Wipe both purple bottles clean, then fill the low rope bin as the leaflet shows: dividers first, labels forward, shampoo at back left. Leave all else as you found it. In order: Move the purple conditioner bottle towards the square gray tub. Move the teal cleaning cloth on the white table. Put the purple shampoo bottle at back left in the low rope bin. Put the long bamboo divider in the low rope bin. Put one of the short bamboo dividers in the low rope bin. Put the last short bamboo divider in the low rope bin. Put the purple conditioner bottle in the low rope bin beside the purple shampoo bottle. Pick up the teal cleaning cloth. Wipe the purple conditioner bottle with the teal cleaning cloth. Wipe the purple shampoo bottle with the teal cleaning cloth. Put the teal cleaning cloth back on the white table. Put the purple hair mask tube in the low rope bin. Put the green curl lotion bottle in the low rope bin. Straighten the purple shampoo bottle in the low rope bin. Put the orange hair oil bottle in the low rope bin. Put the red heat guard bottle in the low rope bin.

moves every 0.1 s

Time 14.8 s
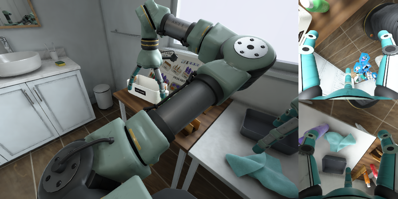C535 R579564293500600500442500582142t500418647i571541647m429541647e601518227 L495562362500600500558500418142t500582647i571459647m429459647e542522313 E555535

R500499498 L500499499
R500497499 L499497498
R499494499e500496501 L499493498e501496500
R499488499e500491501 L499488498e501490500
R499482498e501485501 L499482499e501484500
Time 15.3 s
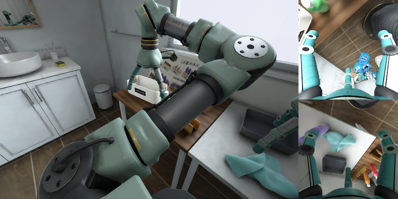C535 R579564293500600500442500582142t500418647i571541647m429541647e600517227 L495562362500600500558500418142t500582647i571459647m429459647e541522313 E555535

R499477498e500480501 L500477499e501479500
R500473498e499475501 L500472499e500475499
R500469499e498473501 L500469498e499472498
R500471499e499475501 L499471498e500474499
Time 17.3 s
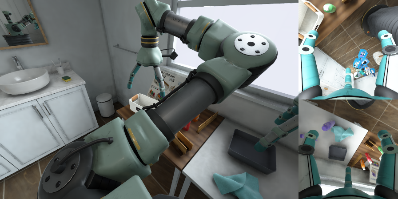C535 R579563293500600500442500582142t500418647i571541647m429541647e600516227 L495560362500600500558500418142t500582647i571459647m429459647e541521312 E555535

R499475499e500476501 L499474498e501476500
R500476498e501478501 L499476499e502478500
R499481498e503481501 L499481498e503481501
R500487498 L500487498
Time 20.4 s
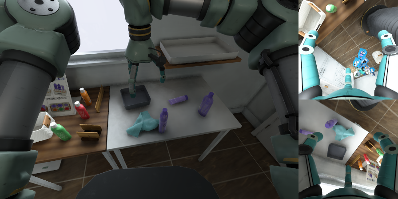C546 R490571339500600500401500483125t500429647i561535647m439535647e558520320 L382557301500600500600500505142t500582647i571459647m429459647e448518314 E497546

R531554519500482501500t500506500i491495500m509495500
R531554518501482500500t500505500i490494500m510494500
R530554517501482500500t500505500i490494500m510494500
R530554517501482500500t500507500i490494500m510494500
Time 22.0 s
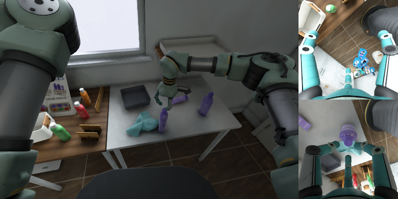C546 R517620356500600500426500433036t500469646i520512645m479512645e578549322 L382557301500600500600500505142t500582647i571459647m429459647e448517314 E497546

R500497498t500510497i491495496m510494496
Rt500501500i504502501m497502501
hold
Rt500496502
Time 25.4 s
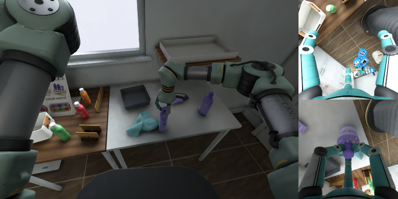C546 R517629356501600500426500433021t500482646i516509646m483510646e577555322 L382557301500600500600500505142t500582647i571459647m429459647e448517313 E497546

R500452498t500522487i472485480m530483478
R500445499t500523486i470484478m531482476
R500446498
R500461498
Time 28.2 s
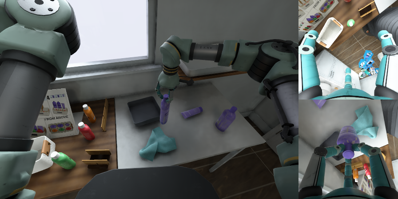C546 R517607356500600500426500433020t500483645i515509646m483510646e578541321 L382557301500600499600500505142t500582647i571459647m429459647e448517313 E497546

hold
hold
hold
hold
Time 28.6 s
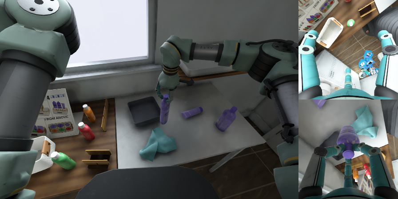C546 R516607356500600500426500433020t500483645i515509646m483510646e578541321 L382557301500600500600500505142t500582647i571459647m429459647e448517314 E497546

hold
hold
L498499498500500501500
L496497496501499502500
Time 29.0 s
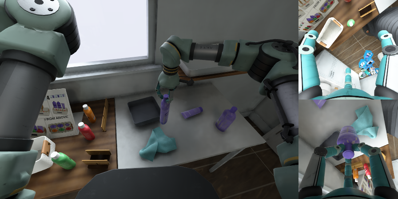C546 R517607356500600500426500433020t500483645i515509646m483510646e578541321 L382557301500600500600500505142t500582647i571459647m429459647e448518313 E497546

L494496495501498503500e496506503
L491494494501497504500e494508504
L489494494501497506500e493512505
L487493493501496507500e492513505
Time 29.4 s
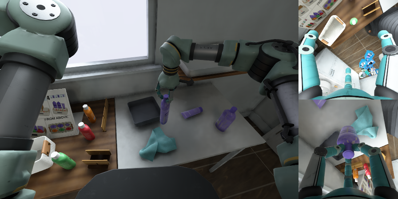C546 R516607356500600500426500433020t500483645i515509646m483510646e578541321 L379556300495600501600505508142t500582647i571459647m429459647e446520315 E497546

L485491492501496508500e491514505
L483488491501495510500e489514505
L482486490501496512500e488517506
Ri469486479m532482476 L481484489501496513500e487521507
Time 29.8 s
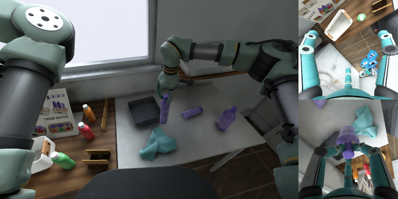C546 R517607356500600500426500433020t500483645i515509646m483510646e578541321 L373552297483599501598517513142t500582647i571459647m429459647e441524316 E497546

L481482489500496515500e486524507
L481480489499496516500e485525506
L482477490498497518500e485528506
L483474491497498520500e483529505
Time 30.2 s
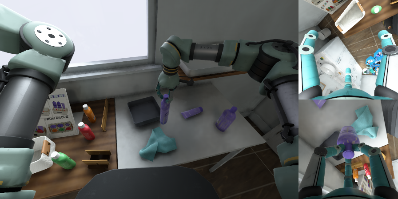C546 R517607356500600500426500433020t500483645i515510646m483510646e578541321 L365545294464593499592535518142t500582647i571459647m429459647e435532318 E497546

L485471493496499521500e482530504
L488469495495500523500e482532503
L492468497493501524500e481536502
L496466501491502525500e482538501
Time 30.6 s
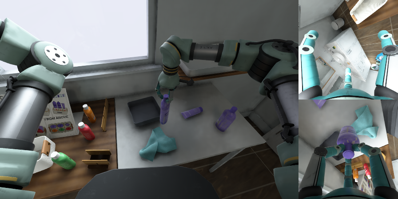C546 R517607356500600500426500433020t500483645i515510646m483510646e578541321 L360534292440580494578560515142t500582647i571459647m429459647e428543319 E497546

L500466506489504526500e480539499
L505467512486506527500e481540497
L510469517484507527500e480542495
L515472523481508527500e481541493
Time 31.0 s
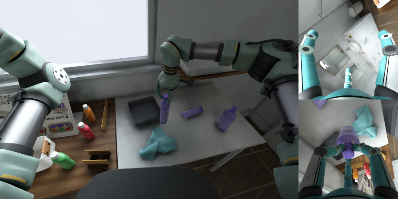C546 R517607356500600500426500433020t500483645i515510646m483510646e578541321 L360522296417554487555584499142t500582647i571459647m429459647e420556318 E497546

L520477528479510527500e478543490
Rt499521488i470485478 L525484534476511527500e480543488
L530492540474512526500e478543485
L534500545472513525500e478541483
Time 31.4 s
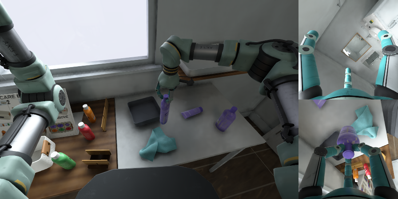C546 R517607356500600500426500433020t500483645i515510646m483510646e578541321 L368515308403520488523592468142t500582647i571459647m429459647e413571314 E497546

L536511548469514525500e478540480
L537521554466516524500e477539478
L534529560463519521500e477531478
L528531564464521516500e477517482
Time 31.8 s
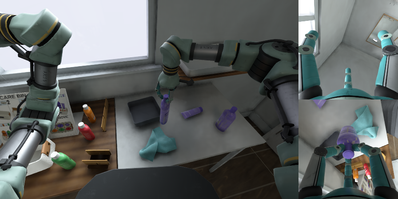C546 R517607356500600500426500433020t500483645i515510646m483510646e578541321 L381520329401488506487572432142t500582647i571459647m429459647e404584307 E497546

L521530562468522511500e478506486
L516529558473522506500e480498490
L514531553477522501500e481493492
L513534548480521497500e480491492
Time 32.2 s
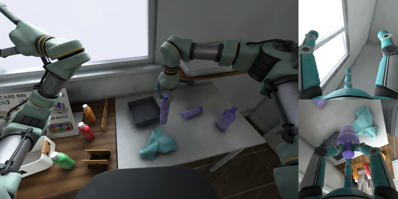C546 R517607356500600500426500433020t500483645i515510646m483510646e578541321 L388532352408486537461542418142t500582647i571459647m429459647e397585302 E497546

L512538543482520494500e480489492
L510543536483518492500e481489492
L508547529484515490500e482489492
L507550522484513488500e483489492
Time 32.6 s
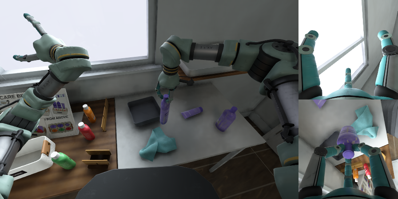C546 R517607356500600500426500433020t500483645i515510646m483510646e578541321 L392548367418503557446528421142t500582647i571459647m429459647e390582299 E497546

L505550515484510488500e483488492
L503551509484508487500e484488492
L501550503484505487500e485489492
L500548498485503487500e487489493
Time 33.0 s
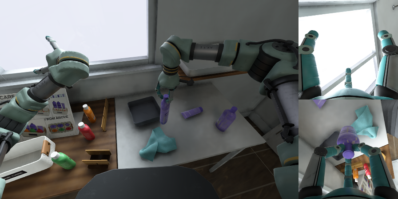C546 R517607356500600500426500433020t500483645i515510646m483510646e578541321 L393568372427527563441521422142t500582647i571459647m429459647e385579296 E497546

L499545493486501488500e488490493
L498542490486500489500e490492494
L498538488487499489500e490491494
L498534486488498490500e492493495
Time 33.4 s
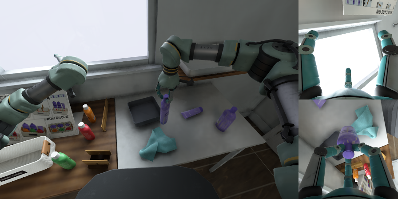C546 R517607356500600500426500433020t500483645i515510646m483510646e578541321 L392585370432547557443516419142t500582647i571459647m429459647e380577293 E497546

Rt499521488i471485479m533483475 L498529486489497491500e494495496
Rt499521488 L498524486491497493500e496497497
Rt499521488 L498520487492497494500e496497497
Rt499521488 L499516488494498495500e497497498
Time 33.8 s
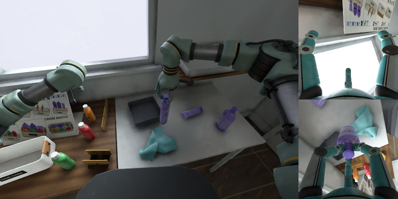C546 R517607356500600500426500433020t500483645i516509646m484510646e578541321 L391595365436560548448511416142t500582647i571459647m429459647e377575291 E497546

Rt499521488m533482475 L499512490495498496500
Rt499521488 L500508492496498497500
Rt499521488
Rt499521488 L501500497
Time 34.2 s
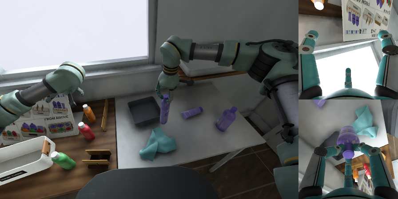C546 R517607356500600500426500433020t500483645i516509646m484510646e578541321 L391600363437565543450509414142t500582647i571459647m429459647e376574290 E497546

Rt499521488
Rt499521488
Rt499521488
Rt499521488
Rt499521488
Rt499521488 L502498498
Rt499521488 L502497497
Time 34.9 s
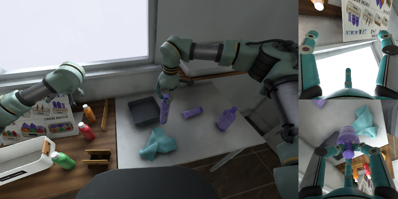C546 R517607356500600500426500433020t500483645i516509646m484510646e578541321 L390600363437565543450509414142t500582647i571459647m429459647e376574290 E497546

Rt499521488 L503496496
Rt499521488
Rt499521488
Rt499521489m532481475
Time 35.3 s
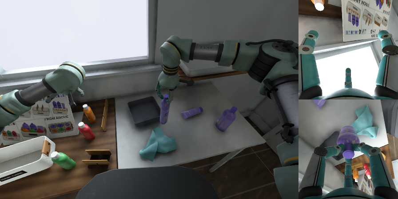C546 R517607356500600500426500433020t500483645i516509646m484510646e578541321 L391599362437565543450509414142t500582647i571459647m429459647e376573290 E497546

Rt499521489
Rt499521488i470486479
R505498499t499521488m533482474 L506500497499501499500t500495500i496503500m504503500
R519498499t499521488 L524508492496504497500t500488500i490506500m511506500e505490508
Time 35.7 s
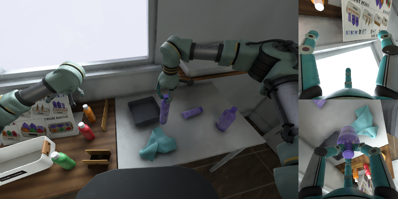C546 R517607356500600500426500433020t500483646i515509646m483510646e578541321 L391599362438565543450509414142t500581647i570460647m430460647e376573290 E497546

R536498500t499521488i471486480 L544516486493507495500t500488500i490506500m510506500e509480515
R547497500t499521488m532482475 L557522482490509493500t500491500i491505500m509505500e514476520
R547498500t499521488 L561524481489510493500t500494500i490505500m510505500
R532498500t499521488 L560524481489510493500t500495500i490505500m510505500
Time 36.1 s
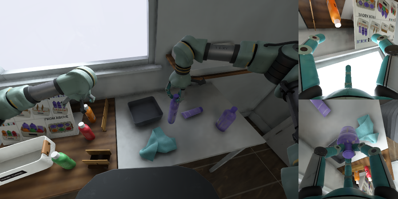C546 R531607356500600500426500433020t500483646i515509646m484510646e589540317 L409607357447574542442504419116t500567647i557467647m443467647e380566296 E497546

Rt499521488 L559525481489510492500t500495500i491505500m509505500
R502497499t499521488m533482475 L557525482489510492500t500493500i491506500m509506500
Rt499521488 L557526482489510492500t500492500i490506500m510506500
Rt499521488m532482475 L558525482489510492500t500492500i491506500m509505500e533519518
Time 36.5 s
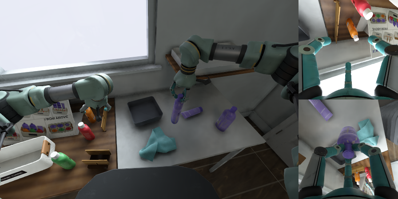C546 R534607357500600500426500433020t500483646i515509646m484510646e591540315 L430617351459583537432499426093t500559647i545474647m455474647e389568303 E497546

Rt499521488 L559525482489510492500t500492500i496502500m504502500e534522516
Rt499521488 L559525482489510492500t500492500i497502500m503502500e536525514
Rt499521488 L559525482490510493500t500492500e537527512
Rt499521488 L559525482490510493500t500499500i493504499m507504499e538529510
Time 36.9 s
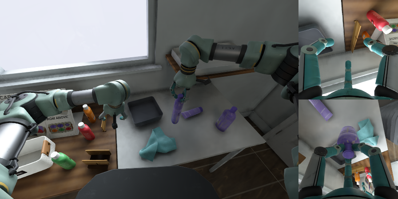C546 R534607357500600500426500433020t500483646i515509646m484510646e591540315 L451627345471591530424496436078t500549647i540477647m460477647e401576308 E497546

Rt499521488 L558525482490510492500t500491498i483509496m516509496e539530507
Rt499521488 L558525483490510492500t500496499i496502499m504502499e540531504
Rt499521488 L558525483490510492500t500498500i506497501m494497501e542532502
Rt498521488 L558525482490510492500t500502501m491495502e543533499
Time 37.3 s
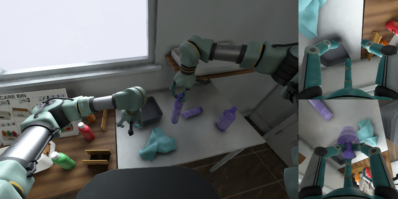C546 R534607357500600500426500433020t500483646i515509646m484510646e591540315 L473637339483596520416496446064t500543646i533481646m467481646e415586311 E497546

Rt498521488 L558525482490510492500e544533496
Rt498521488 L558525483490510492500e546532493
Rt498521488 L558525483490510492500e547531491
Rt498521488 L558526483490510492500e548530488
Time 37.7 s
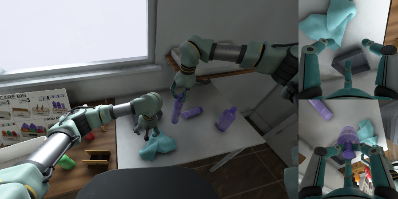C546 R534607357500600500426500433020t500483646i515509646m484510646e591540315 L494647333493599509410498457073t500545647i539478647m462478647e431597309 E497546

Rt498521488 L553523484491509493500e546526487
Rt498521488 L535515489494506495500
Rt498521488
Rt498521488 L502500497
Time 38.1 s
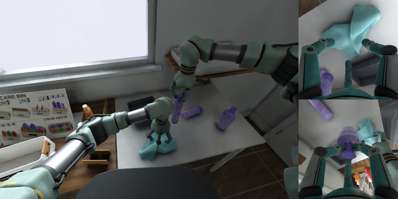C546 R534607357500600500426500433020t500483646i515509646m484510646e590540315 L509654329500600500406500465073t500545647i539478647m462478647e443603306 E497546

Rt498521488
Rt498521488
Rt498521488
Rt498521488
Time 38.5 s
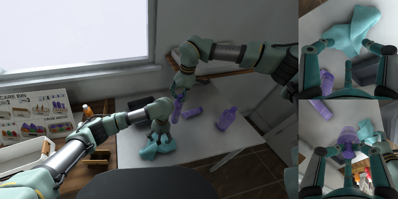C546 R534607357500600500426500433020t500483646i515509646m484510646e591540315 L509653329500600500406500465073t500545647i539478647m462478647e443603306 E497546

Rt498521488 L498499499
Rt498521488 L497499500
Rt498521488
Rt498521488
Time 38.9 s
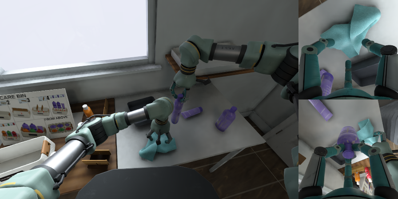C546 R534607357500600500426500433020t500483646i515509646m484510646e590540315 L508653329500600500406500465073t500545647i539478647m462478647e442603306 E497546

Rt498521488
Rt498521488
Rt498521488
Rt498521488 L498505499
Rt498521488 L497517499
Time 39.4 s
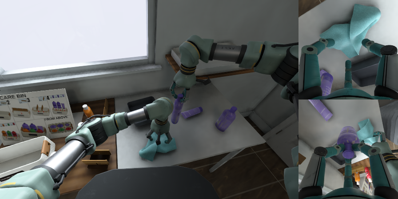C546 R534607357500600500426500433020t500483646i515509646m484510646e590540315 L508655329500600500406500465073t500545647i539478647m462478647e442604305 E497546

Rt498521488 L496529499500500501500
Rt498521488 L496533499
Rt498521488 L497532500
Rt498521488 L498529500
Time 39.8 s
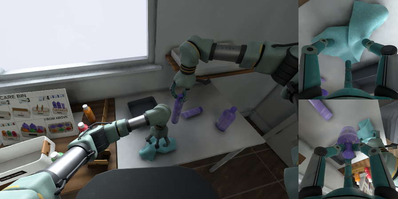C546 R534607357500600500426500433020t500483646i515509646m484510646e590540315 L507667330499600500406499465073t500545647i539478647m462478647e443610301 E497546

Rt498521488 L499527499
Rt498521488 L499526498
Rt498521488 L499520498
Rt498521488 L499511498
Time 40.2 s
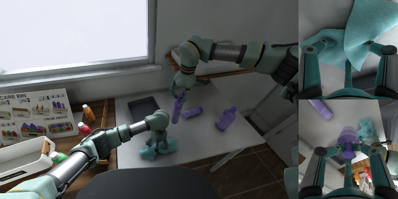C546 R534607357500600500426500433020t500483646i515509646m484510646e590540316 L507676330499600500406499465073t500545647i539478647m462478647e445614297 E497546

Rt498521488
Rt498521488 L499500499
R499498499t498521488 Li500499500
Rt498521488
Rt498521488 Lt500496500i496502500m504502500
Rt498521488 Lt500495500
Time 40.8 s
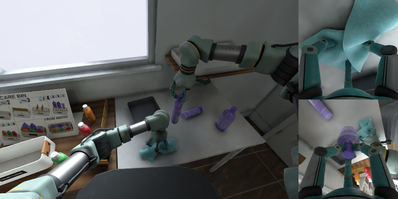C546 R534607357500600500426500433020t500483646i515509646m484510646e590540316 L507676330499600500406499465071t500544647i538478647m463479647e445614297 E497546

Rt498521488 Lt500495500i496502500m504503500
Rt498521488 Lt500495500i496502500m504503500
Rt498521488 Lt500495500i496502500m504503500
Rt498521488 Lt500495500i496502500m505502500
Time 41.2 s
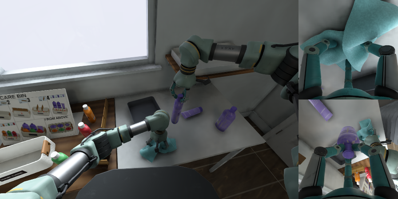C546 R534607357500600500426500433020t500483646i515509646m484510646e590540316 L507676330499600500406499465062t500540647i534480647m468482647e446614297 E497546

Rt498521488m533483475 Lt500495500i496503500m505502500
Rt498521488 Lt500495500i496503500m505502500
Rt498521488 Lt500494500i496503500m505503500
Rt498521489i471487481 Lt500494500i496502500m505503500
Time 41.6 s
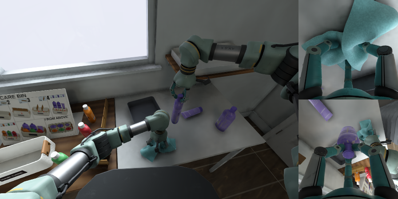C546 R534607357500600500426500433020t500483645i516509646m484510646e590540316 L507676330499600500406499465051t500535647i530483647m473484647e446614297 E497546

Rt498521489m532482475 Lt500494500i495502500m505503500
Rt498521489 Lt500494500i495502500m505503500
Rt498521489 Lt500494500i496503500m505503500
Rt498521488m533482475 Lt500494500i496503500m505503500
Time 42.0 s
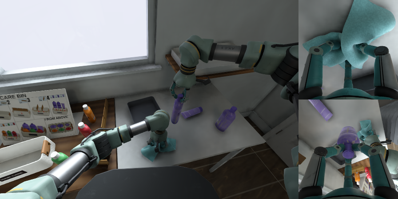C546 R534607357500600500426500433020t500482646i516509646m484510646e590540316 L507676330499600500406499465040t500529647i526485647m479488647e446614297 E497546

Rt498521488 Lt500494500i496503500m505503500
Rt498521488 Lt500494500i495503500m505503500
Rt498521488 Lt500494500i495503500m505503500
Rt498521488 Lt500494499i495503499m506503499
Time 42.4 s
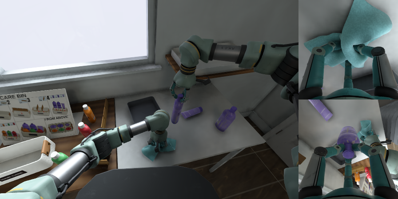C546 R534607357500600500426500433020t500483646i516509646m484510646e590540316 L508676330499600500406499465030t500523647i522487647m483490648e446614297 E497546

Rt498521488m532482475 Lt500494499i495503499m506503499
Rt498521488 Lt500494499i495503499m506503499
Rt498521488 Li495503500m506503500
Rt498521488 Lt500500499i495503500
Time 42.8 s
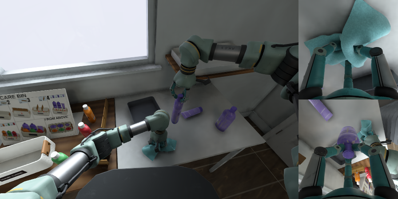C546 R534607357500600500426500433020t500483646i516509646m484510646e590540316 L508676330499600500406499465023t500520647i521488648m487493648e445614297 E497546

Rt498521488 Lt500501500i498501499m507504499
Rt498521488 Lm508504499
Rt498521488 Li497502499m504502498
Rt498521488 Lt500490496i484509493m515508490
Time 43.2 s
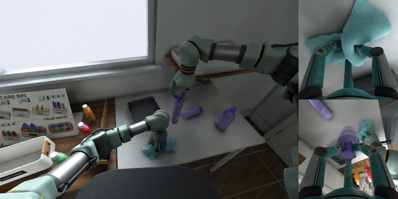C546 R534607357500600500426500433020t500483646i516509646m484510646e590540316 L508676330499600500406500465022t500521647i521489647m490494648e445614297 E497546

Rt498521488 Lt500480490i472516484m526515480
Rt498521488 Lt500474485i465519476m532518472
Rt498521488 L498499498i468517477
Rt498521488 L498490499500500499500
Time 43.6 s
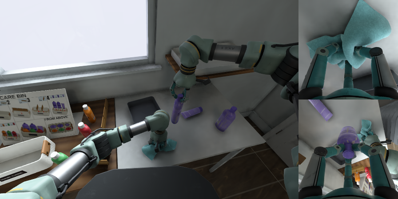C546 R534607357500600500426500433020t500483646i516509646m484510646e590540316 L508676330500600500406500465012t500517645i516493646m493496646e445614297 E497546

Rt498521488 L498480499
Rt498521488 L498465500
Rt498521488 L499455499e496482515
Rt498521488 L499449499e496477518
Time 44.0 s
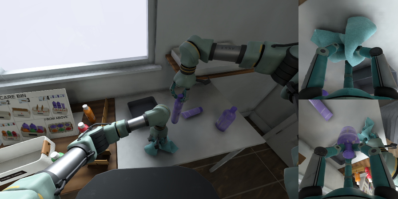C546 R534607357500600500426500433020t500483646i516509646m484510646e590540315 L507664330501600500406501465012t500516645i516493646m493497646e443611300 E497546

Rt498521488 L499449498
Rt498521488 L499448498
Rt498521488 L498452498
Rt498521488 L498466499
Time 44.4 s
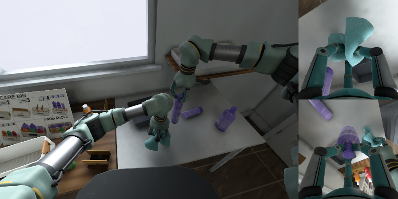C546 R534607357500600500426500433020t500483646i516509646m484510646e590540315 L507646330501600501406501465012t500516645i516493646m493497646e441600308 E497546

Rt498521488 L499483499
Rt498521488i472488481
Rt498521488
Rt498521488
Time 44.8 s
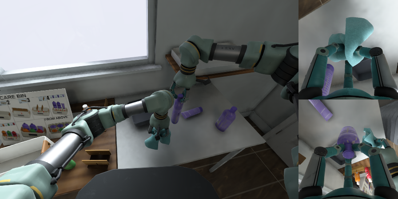C546 R534607357500600500426500433020t500483645i515510646m484510646e590540315 L507644330500600500406500465012t500516645i516493646m493497646e441596310 E497546

Rt498521488
Rt498520488
Rt498520488
Rt498520488
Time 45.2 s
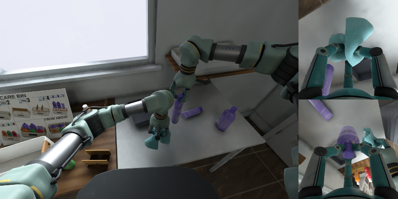C546 R534607357500600500426500433020t500483645i515510646m484510646e590540315 L507644330500600500406500465012t500516645i516493646m493497646e441596310 E497546

Rt498520489
Rt498520489
Rt498520489
Rt498520489
